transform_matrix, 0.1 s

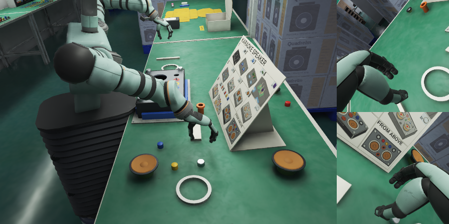R 351 -480 63, 1 1 -100, 88 -47 0, 50, tips 13 8 105, 18 70 105, 3 71 105. L 463 299 179, 0 0 -100, -91 42 0, 34, tips 12 -16 104, 18 -62 105, 4 -63 106. Base. Camera 94 -1105 612, 20 82 -54, 95 -29 -9
right matrix: 0.470 0.883 0.005 0.351 0.883 -0.470 0.014 -0.480 0.015 -0.002 -1.000 0.063; gripper: 0.050; thumb: 0.013 0.008 0.105; index: 0.018 0.070 0.105; middle: 0.003 0.071 0.105
left matrix: -0.419 -0.908 0.002 0.463 -0.908 0.419 -0.004 0.299 0.003 -0.004 -1.000 0.179; gripper: 0.034; thumb: 0.012 -0.016 0.104; index: 0.018 -0.062 0.105; middle: 0.004 -0.063 0.106
base: 0.000 0.000 0.000

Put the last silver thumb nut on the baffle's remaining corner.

right matrix: 0.588 0.809 0.002 0.322 0.809 -0.588 0.002 -0.525 0.003 0.000 -1.000 0.053
left matrix: -0.419 -0.908 0.002 0.463 -0.908 0.419 -0.005 0.299 0.004 -0.004 -1.000 0.179; thumb: 0.012 -0.016 0.105
